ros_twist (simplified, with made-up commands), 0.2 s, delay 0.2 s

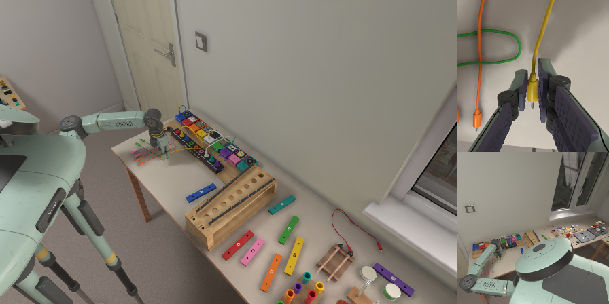R 636 -246 62, 5 -4 -100, -60 -80 0, 11. Base. Camera -392 -653 1108, 71 5 -70, 7 -100 -1

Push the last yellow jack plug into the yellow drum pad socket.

twist: {linear: {x: 0.185, y: -0.123, z: 0.150}, angular: {x: -0.35, y: -0.48, z: 0.04}}
gripper: {position: 0.007}
cmd_vel: {linear: {x: 0.000, y: 0.000}, angular: {z: 0.00}}
